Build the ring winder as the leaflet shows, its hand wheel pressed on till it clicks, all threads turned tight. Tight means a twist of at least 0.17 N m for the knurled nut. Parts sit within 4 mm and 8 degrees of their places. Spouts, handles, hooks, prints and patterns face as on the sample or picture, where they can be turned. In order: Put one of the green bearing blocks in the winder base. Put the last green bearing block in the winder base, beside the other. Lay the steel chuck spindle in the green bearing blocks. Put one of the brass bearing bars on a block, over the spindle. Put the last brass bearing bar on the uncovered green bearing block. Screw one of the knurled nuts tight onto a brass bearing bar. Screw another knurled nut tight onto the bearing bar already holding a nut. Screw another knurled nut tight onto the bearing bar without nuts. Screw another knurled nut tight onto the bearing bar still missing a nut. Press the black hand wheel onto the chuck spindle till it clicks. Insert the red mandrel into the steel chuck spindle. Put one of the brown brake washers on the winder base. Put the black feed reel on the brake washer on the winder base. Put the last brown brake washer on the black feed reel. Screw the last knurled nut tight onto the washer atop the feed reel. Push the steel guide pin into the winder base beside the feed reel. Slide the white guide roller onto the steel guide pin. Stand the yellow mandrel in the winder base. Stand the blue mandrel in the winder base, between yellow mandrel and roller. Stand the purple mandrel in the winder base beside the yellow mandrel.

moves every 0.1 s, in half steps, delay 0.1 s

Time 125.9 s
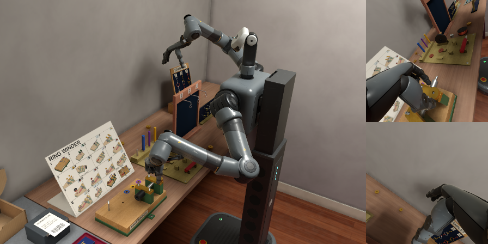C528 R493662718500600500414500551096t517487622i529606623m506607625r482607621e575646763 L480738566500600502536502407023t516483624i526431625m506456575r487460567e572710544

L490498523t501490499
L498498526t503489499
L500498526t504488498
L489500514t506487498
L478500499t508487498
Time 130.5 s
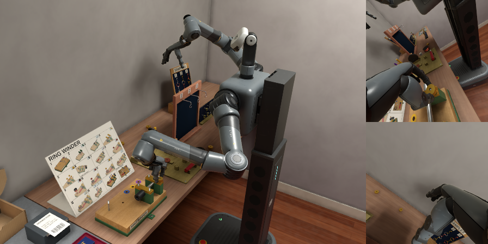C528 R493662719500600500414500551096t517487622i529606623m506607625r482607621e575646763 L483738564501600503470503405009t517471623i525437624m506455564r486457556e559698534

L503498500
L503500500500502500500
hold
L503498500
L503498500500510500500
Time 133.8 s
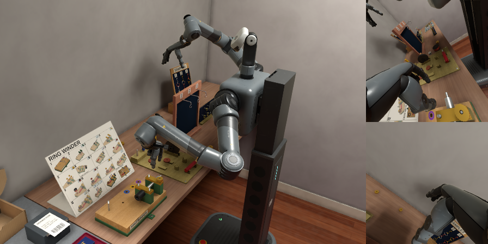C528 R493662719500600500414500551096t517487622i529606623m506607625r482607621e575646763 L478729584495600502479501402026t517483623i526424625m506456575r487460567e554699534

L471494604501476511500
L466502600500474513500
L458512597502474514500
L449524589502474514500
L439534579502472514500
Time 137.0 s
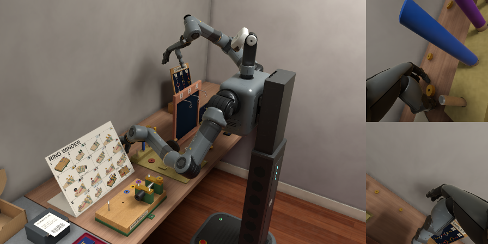C528 R493662719500600500414500551096t517487622i529606623m506607625r482607621e575646763 L427764647465593488551508414026t517483623i526425625m506456575r487460567e515723565

Lt500496500i499505500
Lt500497500i500505500
Lt500497500i499505500
Lt500497500i499505500
Lt500496500i499505500
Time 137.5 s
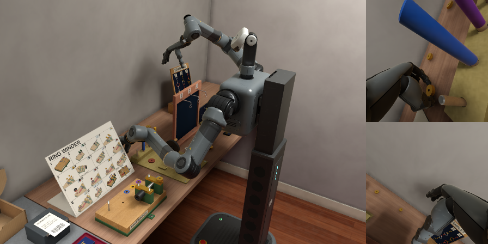C528 R493662719500600500414500551096t517487622i529606623m506607625r482607621e575646763 L427764647465593488551508414016t517477623i525433625m506456575r487460567e515723565

Lt500496500i500503500
Li500505499
Lt501491498i499510497m500500497r500500498
Lt502486496i499516494r500500497
Lt502485496m500500497
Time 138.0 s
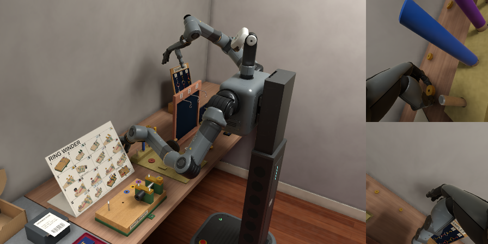C528 R493662719500600500414500551096t517487622i529606623m506607625r482607621e575646763 L427764647465593488551508414012t516475624i525437625m506456573r487459566e515723565

Lt503483496i499517494m500500497r500500497
Li499516495m500500497r500500497
Lm500500497
Lm500500497r500500497
L500496500
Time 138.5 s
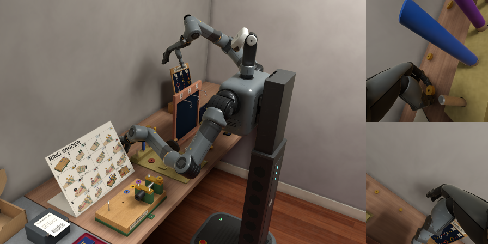C528 R493662719500600500414500551096t517487622i529606623m506607625r482607621e575646763 L427764647465593488551508414011t516474623i525437625m506456569r487459561e515723565

L500484500m500500497r500500497
L500466500
L500438500500504500500m500500497r500499498
L500416500500508500500
L500400500500512500500
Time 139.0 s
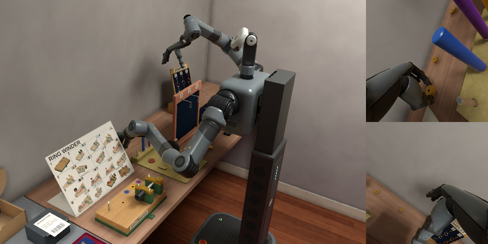C528 R493662719500600500414500551096t517487622i529606623m506607625r482607621e575646763 L427754647464593489549508413011t516474623i525437625m506456565r487459558e513721564

L501394496500512500500m500499499r500499499
L503392492500512500500
L512398481498514499500
L526416457500514497500
L540438432501514498500
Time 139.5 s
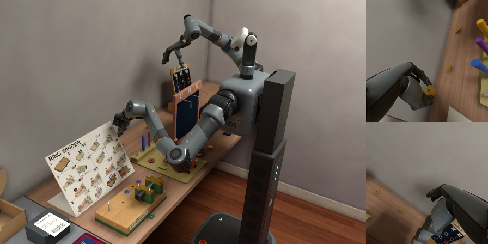C528 R493662719500600500414500551096t517487622i529606623m506607625r482607621e575646763 L429726644463593493538508408011t516474623i525437625m506455563r486458557e506709557

L550466415500514500500e569484440
L555488409500514500500e587498446
L555500406500512500500e595504455
L556504404498510499500e601508464
L556504404498510499500
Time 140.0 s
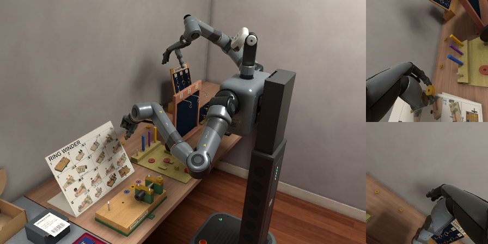C528 R493662718500600500414500551096t517487622i529606623m506607625r482607621e575646763 L443719620462593498525508404011t516474623i525437625m506455563r486458557e525705542

L556504404500510497500
L556504402500510497500
L556504402498510499500
L556506402498510499500
L556508404500512497500t505484496r500499500
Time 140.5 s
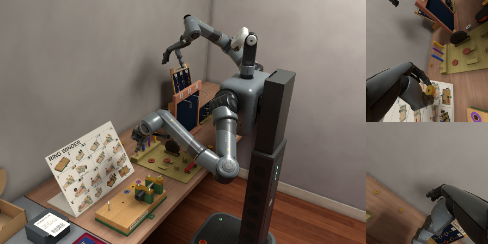C528 R493662718500600500414500551096t517487622i529606623m506607625r482607621e575646763 L458720595462593502515508401011t516474623i525437625m506455563r486458557e552708538

L556510404500514497500
L551520411498512499500
L539540429498510499500
L527554452500508497500
L514548475500506497500
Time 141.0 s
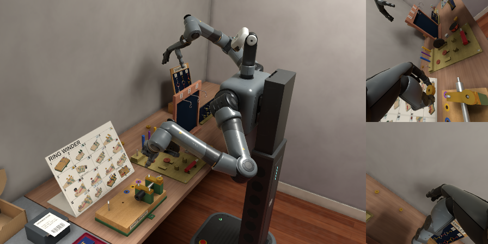C528 R493662718500600500414500551096t517487622i529606623m506607625r482607621e575646763 L471726573463593506503508400012t517474624i525437625m506455563r486457557e569709542

L503534492
hold
L500504500
hold
hold
L500500500
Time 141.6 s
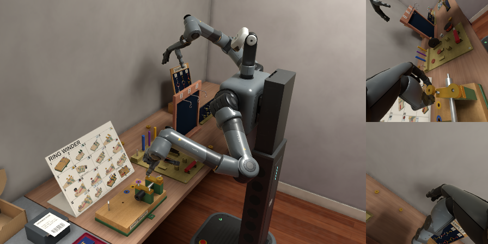C528 R493662719500600500414500551096t517487622i529606623m506607625r482607621e575646763 L472732571464593507501508400012t517474624i525437625m506455563r486457557e572710543

L498504499
L497508500
L497510500
L500512500
L500512500
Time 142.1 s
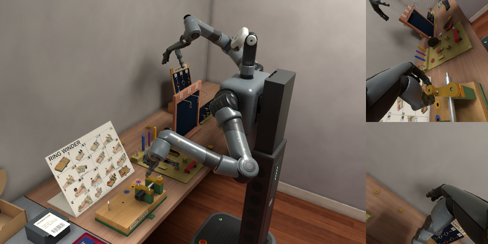C528 R493662719500600500414500551096t517487622i529606623m506607625r482607621e575646763 L471734571464593507501508400012t517474624i525437625m506455563r486457557e571710544

L500510500t502484496
L500510500
L501512498
L500510500
L500498500
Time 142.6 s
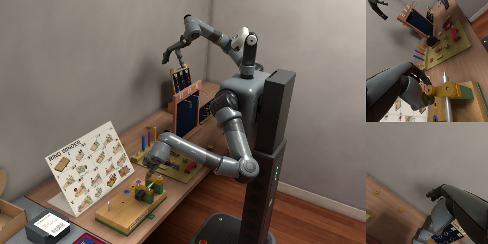C528 R493662719500600500414500551096t517487622i529606623m506607625r482607621e575646763 L472737571464593507501508400012t516474623i525437625m506455563r486457557e572711544

hold
hold
hold
hold
hold
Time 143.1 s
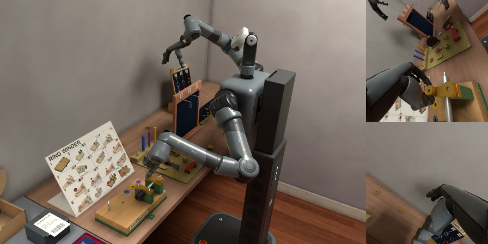C528 R493662719500600500414500551096t517487622i529606623m506607625r482607621e575646763 L472737571464593507501508400012t516474624i525437625m506455563r486457557e572711544

Lt502490498i499510497
Lt500498500i500502500
Lt500501500i500499500
Lt500501500i500499500
Lt500502500i500498500
Lt500502500i500498500
Lt500504500i500496500
Lt500502500m500500501
L500500500t500499500i500497500m500501505r500502504
Lm500502507r500501505
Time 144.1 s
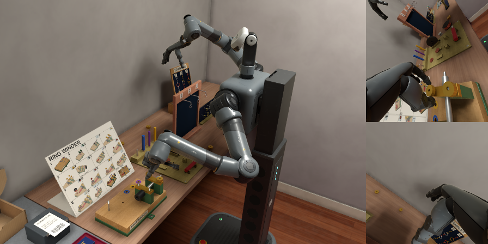C528 R493662719500600500414500551096t517487622i529606623m506607625r482607621e575646763 L472737571464593507501508400019t516479624i525432626m506455563r486457557e572711544

L500500500502498497500i500500499m500501508r500501505
L498502499502492491500m500500506r500501505
L497502500501486483500m500499504r500501505
L497500508500480477500r500501504
L489496514502476474500m500500502
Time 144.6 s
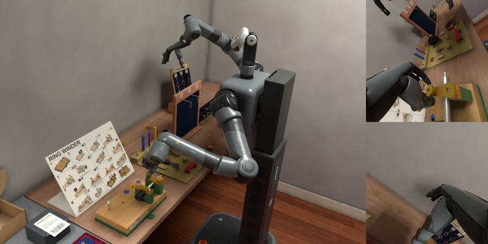C528 R493662719500600500414500551096t517487622i529606623m506607625r482607621e575646763 L471737571470595506507508401017t516477624i526431625m506456573r487459564e571710543

L475496516502476474500t501499500m500500501
L467498520501476473500
L468500528501476473500t501495499
L483502535501480478500t502493499
L509500537501488488500t503493499
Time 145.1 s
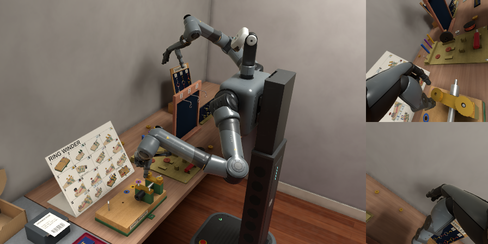C528 R493662718500600500414500551096t517487622i529606623m506607625r482607621e575646763 L466737575495600502532504405021t515481624i526431625m506456575r487460566e559707539

L529498528t503495499
L542498505
L539500482
L523502467t501504501
R498500496 L503504460t500508502
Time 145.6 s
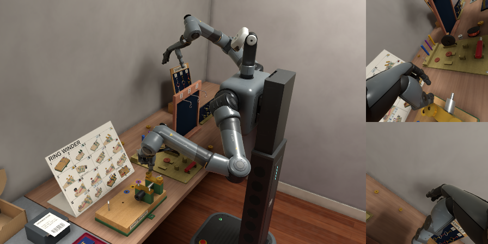C528 R493662719500600500414500551096t517487622i529606623m506607625r482607621e575646763 L472737580500600503536503407009t519469622i526431625m506456575r487460566e564707539

L484504462t497511502
L469504468t493515503
L458506485t489512502
L458504508t491504500
R496502505 L472502529t494499499
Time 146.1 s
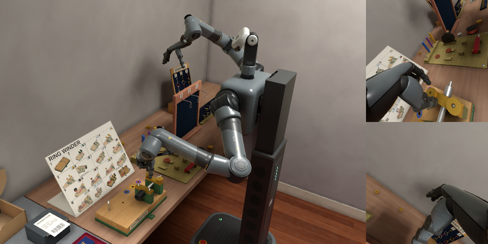C528 R493662718500600500414500551096t517487622i529606623m506607625r482607621e575646763 L469737572500600503537503407023t519483624i526431625m506456575r487460566e561707539

L492498540t497497499
L515496539t499496500
L532498524t502494500
L542500502t506495500
L540502481t506500501
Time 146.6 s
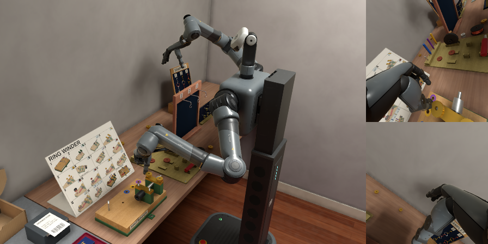C528 R493662719500600500414500551096t517487622i529606623m506607625r482607621e575646763 L468737581499600503536503407017t510476623i526431625m506456575r487460566e559707539

L525502464t506506502
R501498496 L506504456t503510502
L486504456t500514502
L474506465t494516502
Lt490514502
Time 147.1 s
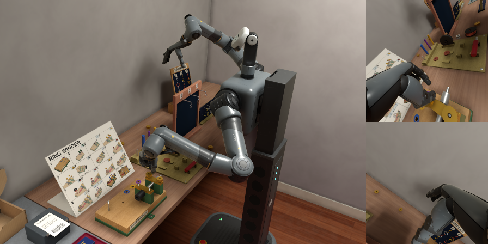C528 R494662719500600500414500551096t517487622i529606623m506607625r482607621e575646763 L473737575500600503536503407010t526470622i526431625m506456575r487460566e565707539

L486502495t490505500
Lt494501500
Lt499495499
R506498502 L503498502t501494499
L500500500t502494499
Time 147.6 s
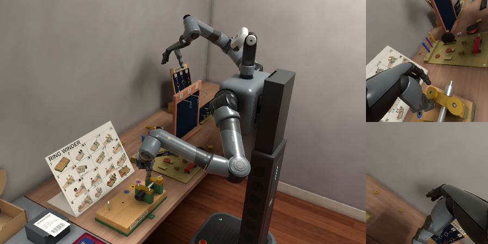C528 R493662719500600500414500551096t517487622i529606623m506607625r482607621e575646763 L470737573500600503537503407023t514483624i526431625m506456575r487460566e563707539

L493500500t503494500
R497502500 L483500502t503493500
L480500510t502493500
L481500515t501493499
L486500522t502492499
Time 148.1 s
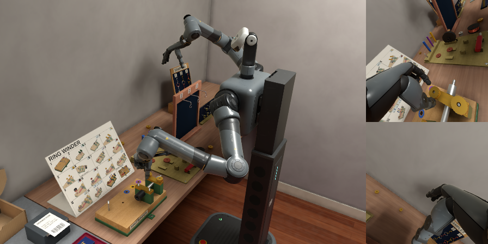C528 R493662718500600500414500551096t517487622i529606623m506607625r482607621e575646763 L467737573500600503537503407020t516480624i526431625m506456575r487460566e559707538

L492500527
L501498531t502494499
L510498530
L520500520t501499500
L526500512t500502500
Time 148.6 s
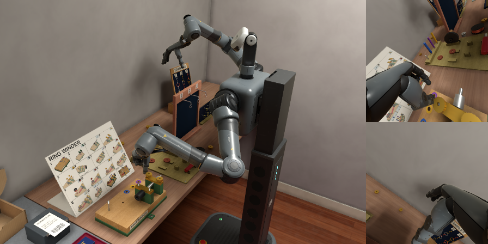C528 R493662719500600500414500551096t517487622i529606623m506607625r482607621e575646763 L466737580500600503536503407012t518472623i526431625m506456575r487460566e557707539

L529500502t499504500
L527500491t499504500e530492500
L522500481t499506501
L514500475t499508502
L503502470t498509502
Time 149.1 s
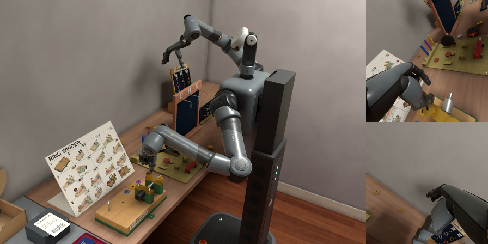C528 R493662719500600500414500551096t517487622i529606623m506607625r482607621e575646763 L473737580499600503536503407011t518471622i526431625m506456575r487460566e565707539

L494502468t497510502
L486502472t495510501
R497500498 L477504477t493508500
L474502488t493503500
L475500496t495499500
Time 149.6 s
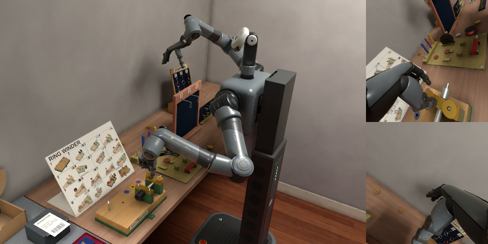C528 R493662718500600500414500551096t517487622i529606623m506607625r482607621e575646763 L472737573500600503537503407023t518482624i526431625m506456575r487460566e565706539

L478500503t499496500
L481500508t502494499
L485500513t503495499
L487500520t503495499
L495500526t503496500
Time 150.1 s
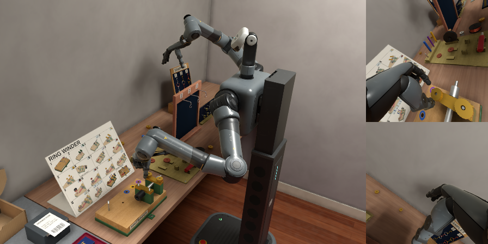C528 R493662718500600500414500551096t517487622i529606623m506607625r482607621e575646763 L466738574500600503537503407020t514479624i526431625m506456575r487460566e559706538

L502498530t503496500
L513498525t504496500
L524498521
L530500510t503500500
L531500499
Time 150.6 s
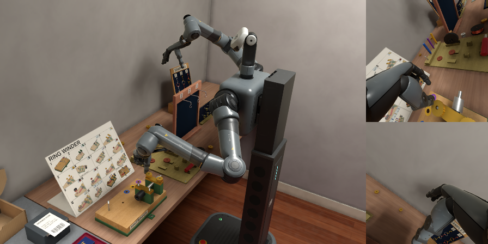C528 R493662719500600500414500551096t517487622i529606623m506607625r482607621e575646763 L467737581500600503536503407014t517473623i526431625m506456575r487460566e559707539

L525500487t500503500
L516502477t499505501
L506502472
L501502473t497509501
L508502486t494512502
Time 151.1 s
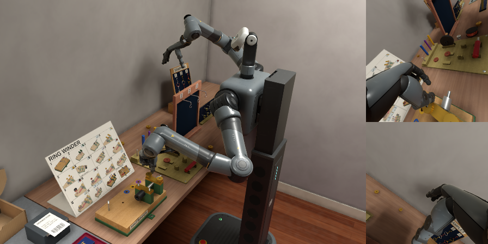C528 R493662719500600500414500551096t517487622i529606623m506607625r482607621e575646763 L473737578500600503536503407009t522469622i526431625m506456575r487460566e565707539

L520502500t491513501
L509502485t493509501
L490500454t498501500
L476500459t501496500
L469500484
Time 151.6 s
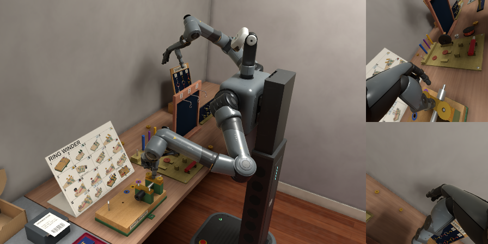C528 R493662719500600500414500551096t517487622i529606623m506607625r482607621e575646763 L474737571499600503537503407022t514481624i526431625m506456575r487460566e566706539

L477500500
Lt501498500
hold
hold
L501500508
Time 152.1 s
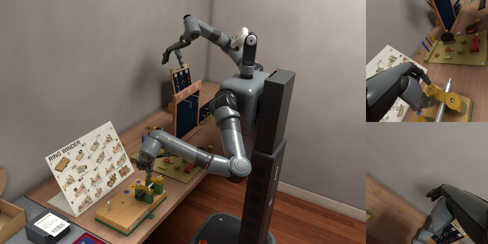C528 R493662719500600500414500551096t517487622i529606623m506607625r482607621e575646763 L470738571500600503537503407017t516477624i526431625m506456575r487460566e563706539

L499500514
L490500513
L481498508
L479500511t501495499
L479500517t502494499
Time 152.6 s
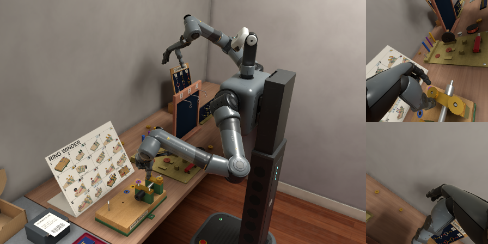C528 R493662718500600500414500551096t517487622i529606623m506607625r482607621e575646763 L468737573500600503537503407021t516481624i526431625m506456575r487460566e560706538

L486500525t502493499
L494500531t503492499
L504498531t504492499
L514498528
L525500520
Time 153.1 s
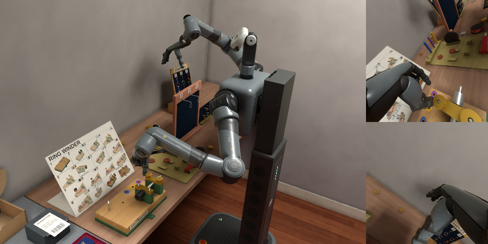C528 R493662718500600500414500551096t517487622i529606623m506607625r482607621e575646763 L466737578500600503536503407015t515475623i526431625m506456575r487460566e557707538

L530500510t501501500
L526500495t499503500
L521500483t498504501
L516500477t498505501
L511500479t498508502
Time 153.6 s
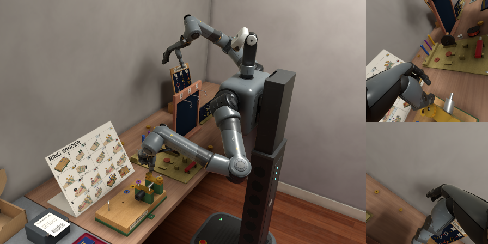C528 R493662719500600500414500551096t517487622i529606623m506607625r482607621e575646763 L472737580499600503536503407011t519470622i526431625m506456575r487460566e564707539

L514502495t497511502e516492499
L518502509t496513502
L516502492t497509501
L510500467t500501500
L496500456t501497499
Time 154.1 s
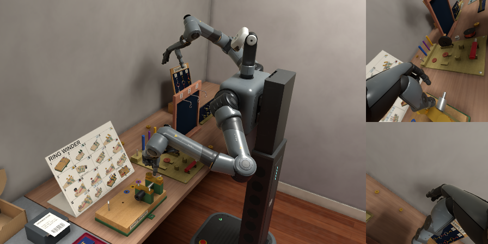C528 R493662718500600500414500551096t517487622i529606623m506607625r482607621e575646763 L477738578499600503537503407020t516480624i526431625m506456575r487460566e569706540

L481500460
L470500477
L469500494t500499500
L483500502
hold
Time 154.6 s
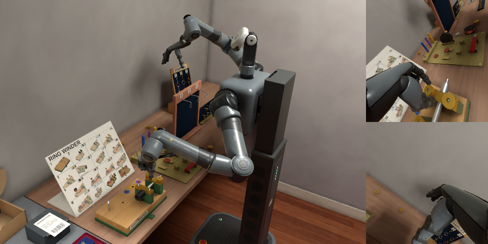C528 R493662718500600500414500551096t517487622i529606623m506607625r482607621e575646763 L471738570500600503537503407017t517477623i526431625m506456575r487460566e565705539

hold
L500500500
hold
L497500508
L496498515
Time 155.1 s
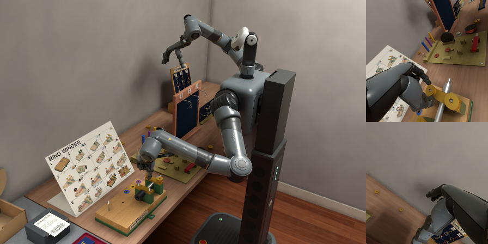C528 R493662718500600500414500551096t517487622i529606623m506607625r482607621e575646763 L471738571500600503537503407017t517477623i526431625m506456575r487460566e564706539

L491498511
L487500507
L483500509t501495500
L485500513t501494499
L488500516t501492499
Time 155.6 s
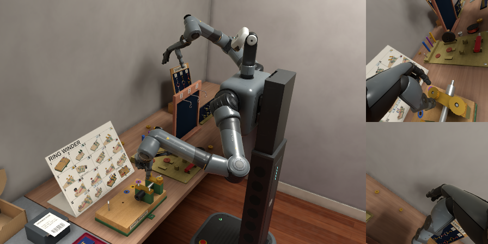C528 R493662718500600500414500551096t517487622i529606623m506607625r482607621e575646763 L468737573500600503537503407022t516482624i526431625m506456575r487460566e561706538

L490500520t501489499
L492498524t502487499
L494498524t504486498
L487498510t505485498
L483500489
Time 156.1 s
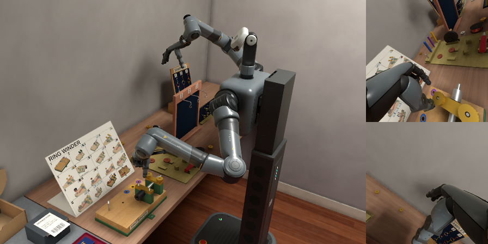C528 R493662718500600500414500551096t517487622i529606623m506607625r482607621e575646763 L465738577500600503536503407019t514479624i526431625m506456575r487460566e558706538

L504500462t501501500
L531500450t499506501
L540500471t499507501
L533500500
L517500508
